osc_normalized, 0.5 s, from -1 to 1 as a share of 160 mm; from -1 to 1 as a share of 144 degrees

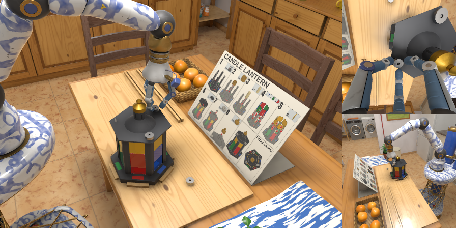R 424 -307 216, -13 -1 -99, -70 71 9, 27, tips 0 -21 147, 18 11 147, -19 11 146. Base. Camera -147 -806 763, 63 48 -61, 62 -78 3

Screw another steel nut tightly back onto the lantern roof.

[0.005, 0.003, -0.076, 0.000, 0.000, 0.000, 0.92, 0.000, 0.054, -0.018, -0.060, -0.035, -0.028, 0.059, -0.033, -0.026, 0.000, 0.000, 0.000]
